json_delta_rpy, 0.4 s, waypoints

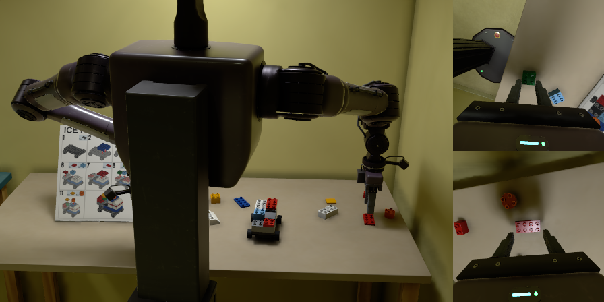R 570 -410 54, -1 1 -100, -99 -10 1, 62. L 227 194 54, -1 0 -100, 89 46 0, 29. Base. Camera -1080 -334 852, 91 21 -36, 22 -97 0

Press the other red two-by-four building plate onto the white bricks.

{"right": {"position": {"x": 1.2, "y": -4.4, "z": -0.7}, "rotation": {"roll": -0.2, "pitch": -0.1, "yaw": -0.3}}, "left": {"position": {"x": -0.2, "y": 0.4, "z": -0.1}}, "base": {"forward": -0.1, "left": 0.1, "turn_left": 0.0}}
